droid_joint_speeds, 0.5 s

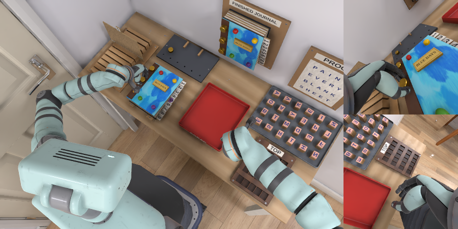R joints 104 79 -89 133 -102 82 -17, 391 -156 168, 28 65 -71, -28 -65 -71, 19, tips 12 24 104, 20 55 105, 5 56 105. L joints 32 60 -24 121 70 -102 86, 484 280 62, -2 0 -100, -99 -12 2, 22, tips 14 -23 104, 20 -57 105, 5 -58 105. Torso joints 242. Base. Camera 163 -223 1029, 24 29 -92, 54 -83 -12

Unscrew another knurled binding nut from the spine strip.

[0.00, 0.00, 0.00, 0.00, 0.00, 0.00, 0.00, 0.75, 0.000, 0.000, 0.000, 0.000, 0.000, 0.000, 0.000, 0.000, 0.000, 0.04, 0.07, 0.16, -0.61, 1.32, 0.55, -2.93, 0.67, -0.002, 0.003, 0.000, 0.000, -0.003, 0.000, 0.000, 0.001, 0.002, -0.001, 0.000, 0.000, 0.000]
